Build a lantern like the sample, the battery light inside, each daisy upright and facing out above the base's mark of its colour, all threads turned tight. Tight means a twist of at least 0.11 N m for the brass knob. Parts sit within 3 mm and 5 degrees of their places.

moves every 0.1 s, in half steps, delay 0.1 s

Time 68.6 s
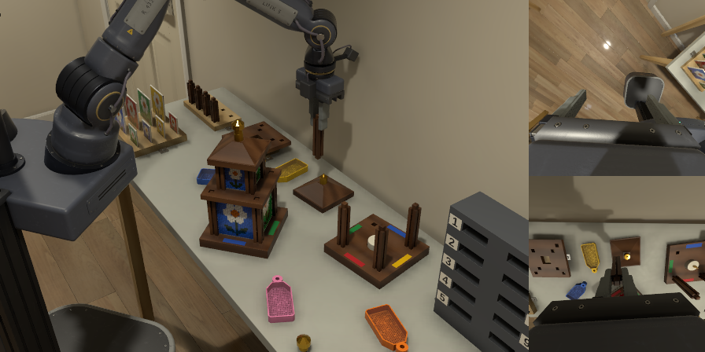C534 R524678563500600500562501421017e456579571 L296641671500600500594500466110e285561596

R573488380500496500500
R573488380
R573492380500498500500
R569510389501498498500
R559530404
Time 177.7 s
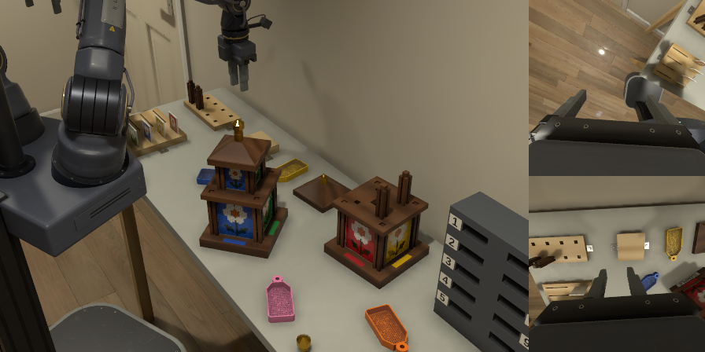C534 R471680628501600500556500417036e413584589 L338641678500600500582500443110e309561609

R419516613500502500500
R417516612500502500500
R418516610502504501500
R418518610e481566537
R430524596502502501500e488570536
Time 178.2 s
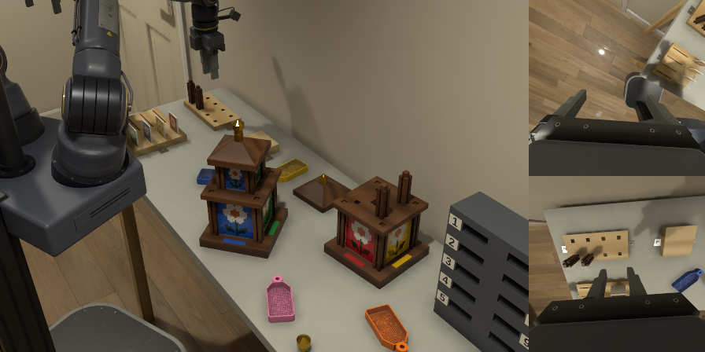C534 R452684654500600500554499416036e405595597 L338641678500600500582500443110e309561609

R441534582
R465540550502502501500
R487542520
R499536502
R501528498
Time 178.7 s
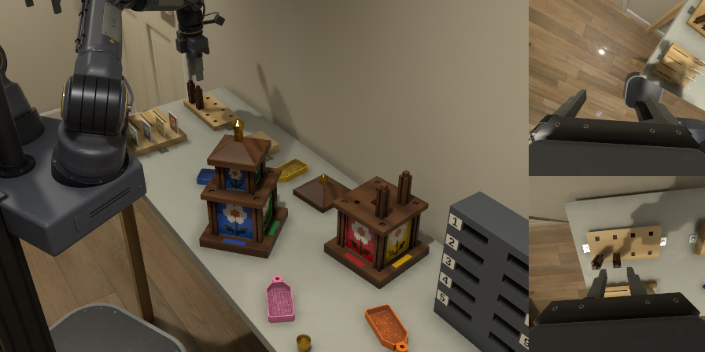C534 R441693669500600500553500415036e404610604 L338641678500600500582500443110e309561609

R502516496
hold
hold
hold
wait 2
R503498495
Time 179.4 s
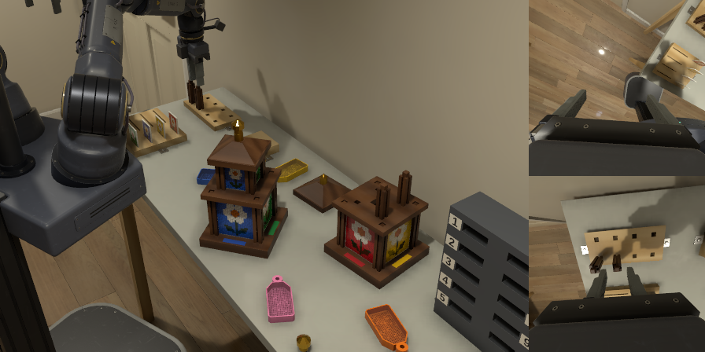C534 R441696669500600500553500415036e404612605 L338641678500600500582500443110e309561609

hold
R502498496
hold
hold
R501512498
R501524498
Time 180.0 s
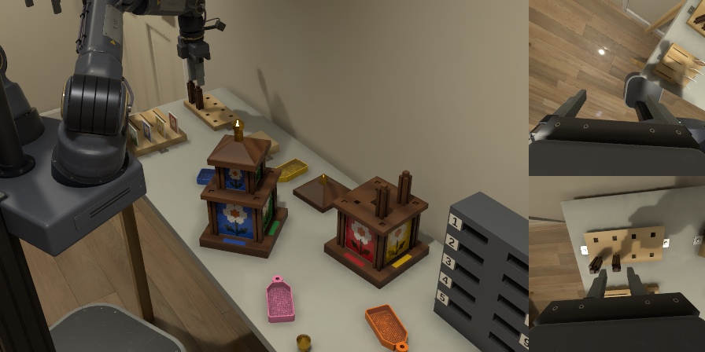C534 R442697669500600500553500415036e404612605 L338641678500600500582500443110e309561609

R501534498
R501536498
R499534497
R499524497
R499514497
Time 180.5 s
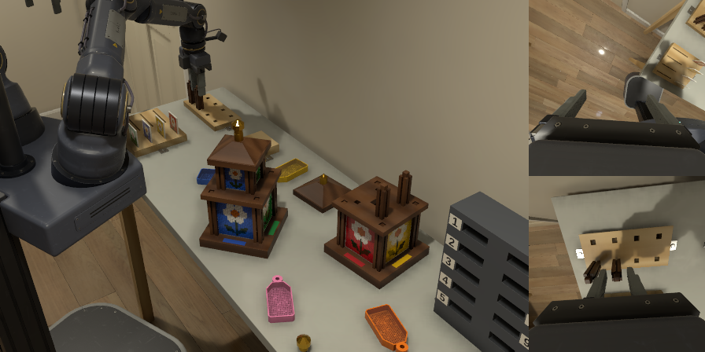C534 R442705669500600500553500415036e405616606 L338641678500600500582500443110e309561609

hold
hold
R501498498500500500472
hold
hold
hold
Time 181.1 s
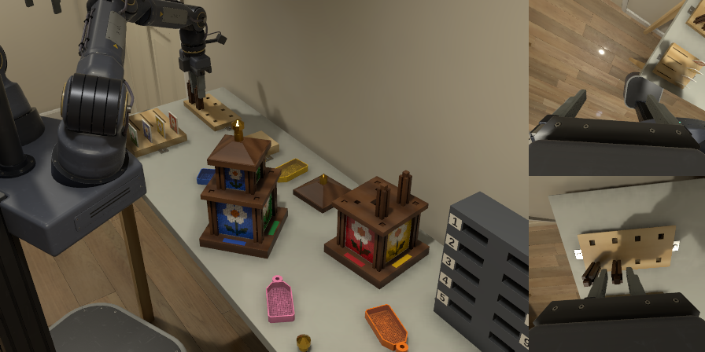C534 R442706669500600500553500415026e405617606 L338641678500600500582500443110e309561609

hold
hold
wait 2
R502474496
R506452489e493474492
R522438462500498500500e489450483
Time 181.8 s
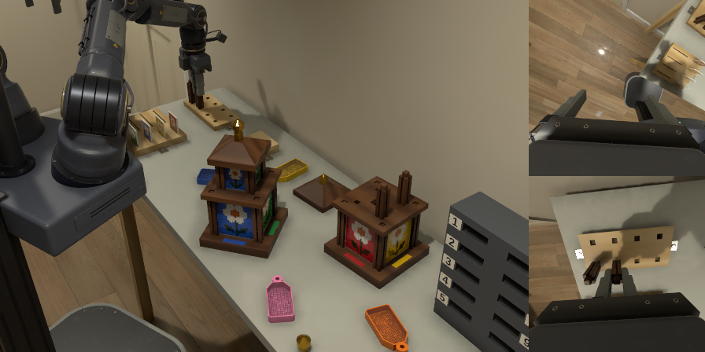C534 R442703669500600500553500415017e405616606 L338641678500600500582500443110e309561609

R540444428
R556454401500498500500
R567464384
R572472375498496499500e519432463
R574472376e524440463
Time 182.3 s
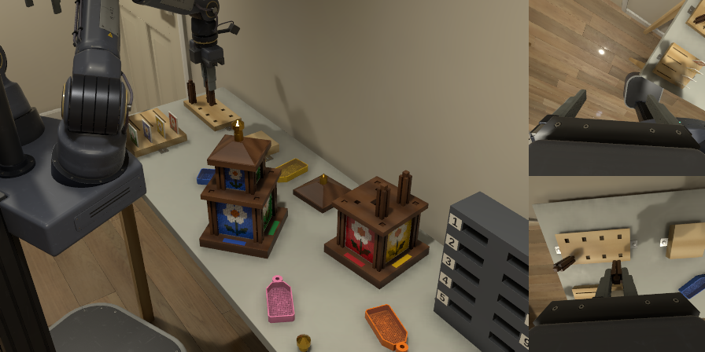C534 R454692647500600501555500416017e404598599 L338641678500600500582500443110e309560609

R572472375500496500500e531444462
R575472372
R573474373498498499500
R574472376498498499500
R573472378498496499500e552460457
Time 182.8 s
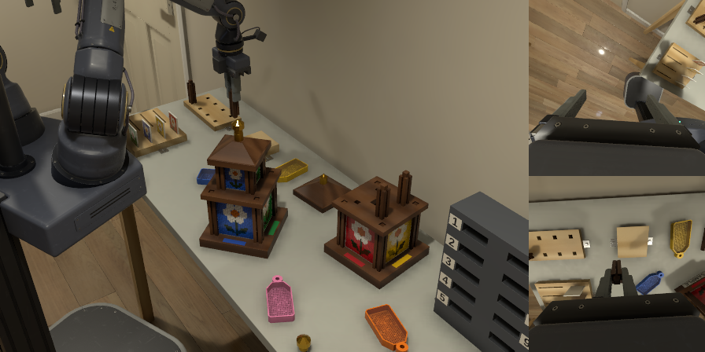C534 R473685616500600500557500418017e413583588 L338641678500600500582500443110e309561609

R573472378e552466457
R572472375500498500500e555470454
R572472375500498500500
R572474375500496500500
R572474375
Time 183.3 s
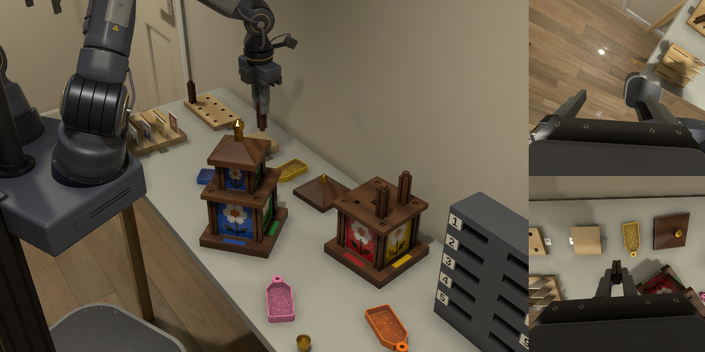C534 R491678584500600501559500419017e427573575 L339641678500600500582500443110e309561609

R574472376498498499500e558488449
R574470376498498499500e557494451
R571472377500496500500e557500451
R572472375
R573474373500498500500
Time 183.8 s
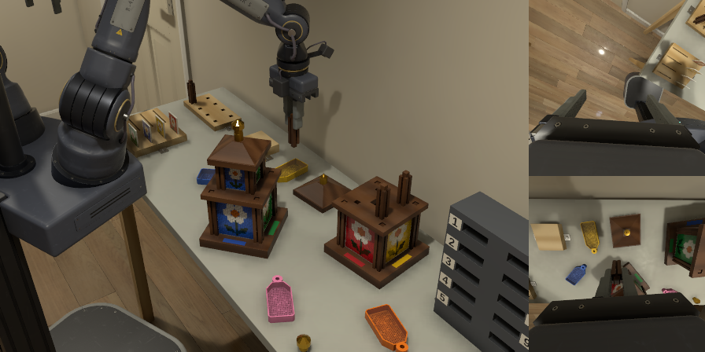C534 R512670550500600501562501421017e446570558 L339641678500600500582500443110e309561609

R574472376498498499500
R571472377498496499500e562522454
R572472375e564528455
R570474379501498498500e567536454
R566480386501498498500
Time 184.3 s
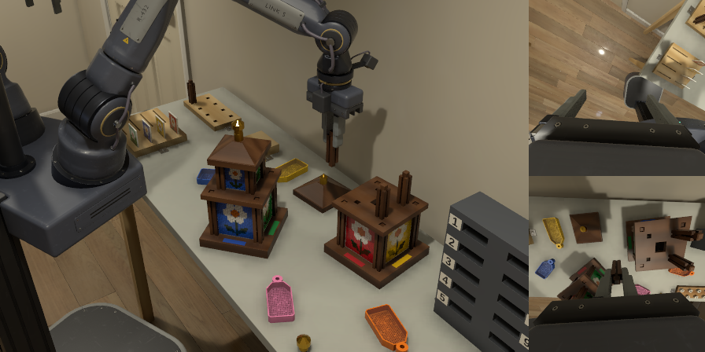C534 R528664522499600500563500423017e459574547 L339641678500600500582500443110e309561609

R550502409
R531528440498498499500
R516538470
R505532491
R498528499501500498500
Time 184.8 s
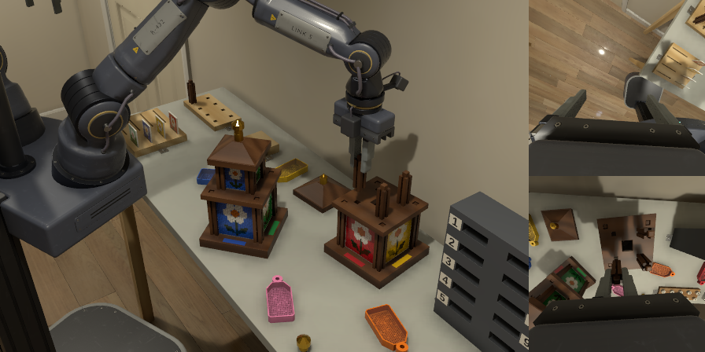C534 R538668505500600500565500424017e472584539 L339641678500600500582500443110e309561609

R496524500
R496514500
R498504499
hold
hold
hold
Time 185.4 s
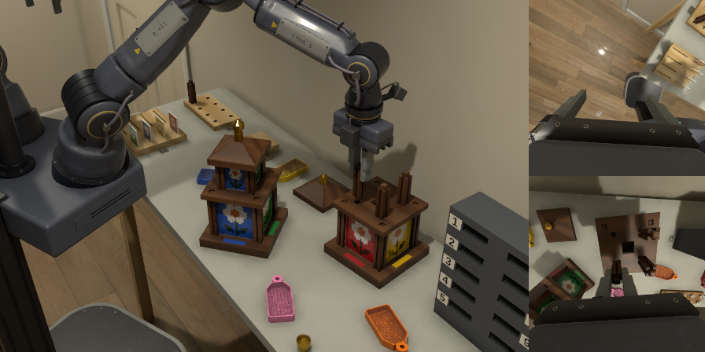C534 R538673505500600500565500424017e473585539 L339641678500600500582500443110e309561609

hold
R496498500
R495498502
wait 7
R498500499
R498504499
R498506499
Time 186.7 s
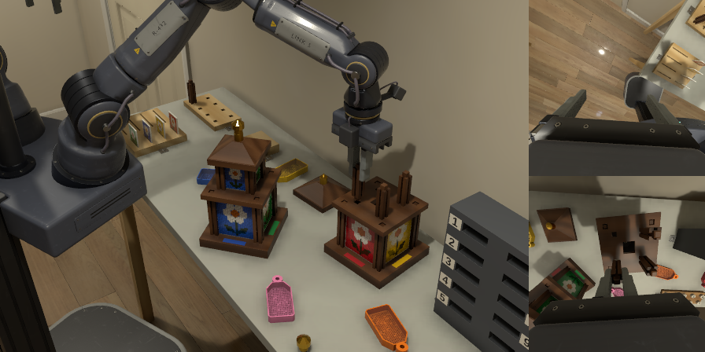C534 R538673505500600500565500424017e473585539 L339641678500600500582500443110e309561609

R498508499
R496508498
R496508498
R498508499
R498508499
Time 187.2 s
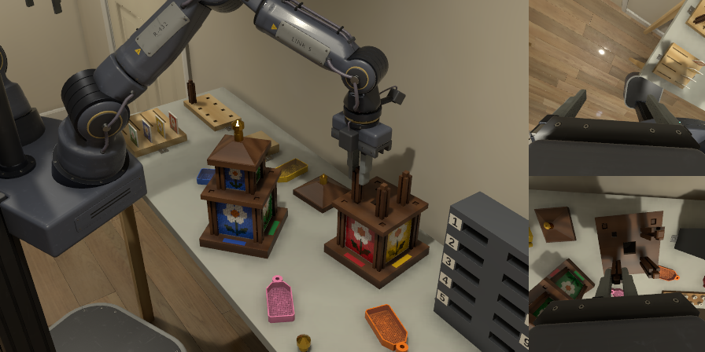C534 R538675505500600500565500424017e474586539 L339641678500600500582500443110e309561609

R498508499
R498506499
hold
hold
R498500499500502500515
hold
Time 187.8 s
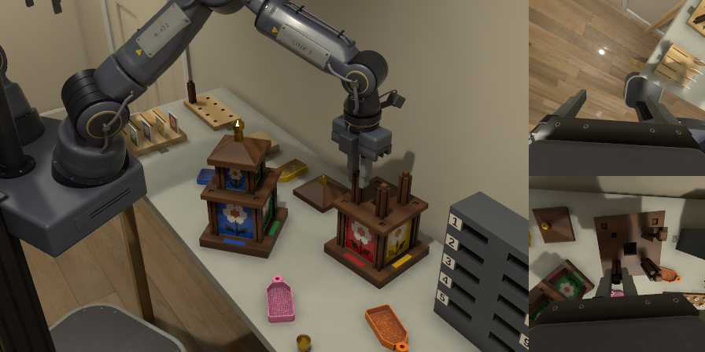C534 R538677505500600500565500424017e474587539 L339641678500600500582500443110e309561609

R498500499500500500500
hold
hold
hold
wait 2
R498476499e495494506
